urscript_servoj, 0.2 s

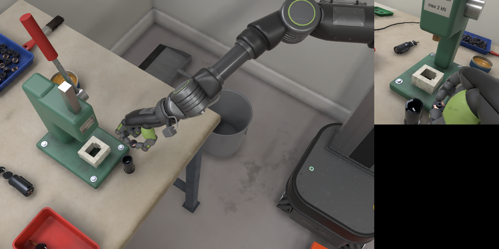R joints 104 65 56 55 70 43 -82, 591 -566 75, 47 7 -88, 13 -99 0, 8, tips 18 33 97, 21 65 97, 6 50 63, -12 46 57, -25 44 53. Torso joints 668. Camera 881 -211 965, -41 -27 -87, -57 82 1
servoj([1.8218, 1.1403, 0.9709, 0.9589, 1.2252, 0.7575, -1.4284])
rq_move(230)
set_thumb([0.018, 0.033, 0.097])
set_index([0.021, 0.065, 0.097])
set_middle([0.006, 0.050, 0.063])
set_ring([-0.012, 0.046, 0.057])
set_little([-0.025, 0.044, 0.053])
set_torso([0.668])

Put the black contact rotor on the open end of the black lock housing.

servoj([1.7780, 1.0797, 0.9829, 0.8703, 1.2889, 0.7283, -1.4767])
rq_move(255)
set_thumb([0.019, 0.036, 0.096])
set_index([0.021, 0.061, 0.095])
set_ring([-0.012, 0.046, 0.058])
set_little([-0.025, 0.044, 0.052])
